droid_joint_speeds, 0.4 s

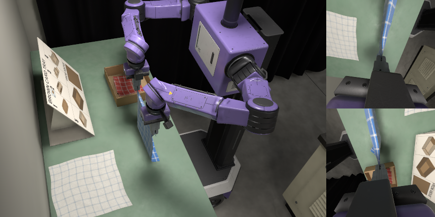R joints 87 18 101 98 -48 -125 34, 437 14 217, -1 0 -100, 100 0 -1, 3. L joints 137 59 45 119 -43 -93 -13, 436 254 216, -1 0 -100, -100 0 1, 2. Torso joints 763. Base. Camera 704 939 1185, -26 -60 -75, -94 33 7

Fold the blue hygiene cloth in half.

[-0.18, -0.07, 0.05, -0.22, -0.22, 0.01, -0.19, 0.96, -0.23, -0.15, 0.02, -0.22, -0.12, 0.20, -0.15, 0.97, -0.004, 0.000, 0.000, 0.000]
